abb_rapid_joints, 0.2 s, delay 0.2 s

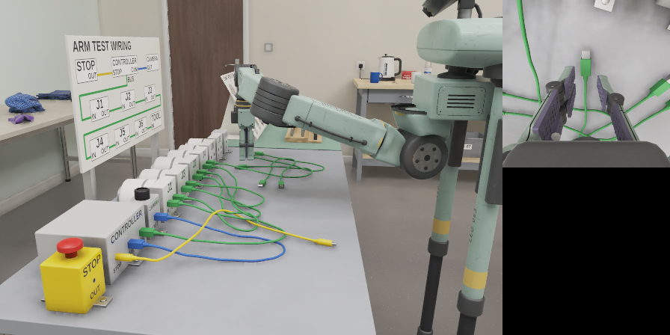R joints -16 110 87 90 -110 -93 -89, 685 -280 53, 0 0 -100, 23 -97 0, 30. Torso joints 577. Base. Camera 462 1048 398, 15 -95 -28, -99 -15 0
MoveAbsJ [-15.6,109.5,86.7,89.8,-109.5,-93.4,-88.8], vmax, fine, tool0;
g_MoveTo 30.1;
Set_torso [576.6];
Set_base [0.0,0.0,0.0];

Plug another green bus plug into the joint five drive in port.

MoveAbsJ [-16.1,107.4,89.1,92.0,-107.4,-90.4,-89.0], vmax, fine, tool0;
Set_torso [577.5];
